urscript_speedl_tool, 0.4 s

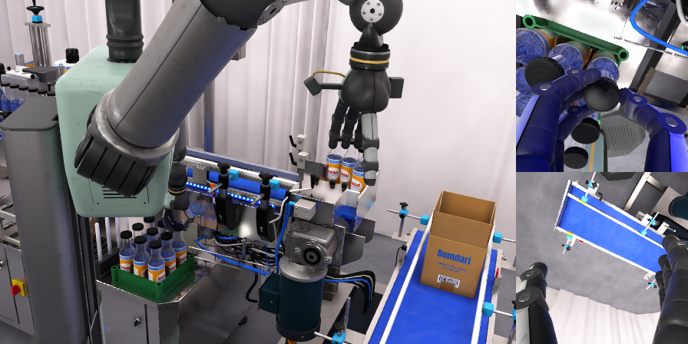R 176 307 774, 0 100 0, -9 0 100, 126, tips 0 -75 145, 23 74 147, 0 74 147, -23 74 147. L -258 944 1620, -2 100 8, 97 3 -22, 34, tips 0 26 144, 23 -11 147, 0 -25 146, -23 -13 146. Base. Camera 1146, 2 40 91, 100 -4 0

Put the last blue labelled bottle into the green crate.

speedl(in_tool([0.000, 0.000, 0.000, 0.00, 0.00, 0.00]), a=5) # right
rq_move(0) # right
set_thumb([0.000, 0.000, 0.000]) # right
set_index([0.000, 0.000, 0.000]) # right
set_middle([0.000, 0.000, 0.000]) # right
set_ring([0.000, 0.000, 0.000]) # right
speedl(in_tool([0.000, 0.000, 0.011, 0.00, 0.00, -0.01]), a=5) # left
rq_move(216) # left
set_thumb([0.000, 0.000, 0.000]) # left
set_index([0.000, 0.000, 0.000]) # left
set_middle([0.000, 0.000, 0.000]) # left
set_ring([0.000, 0.000, 0.000]) # left
set_base([0.000, 0.000, 0.000])
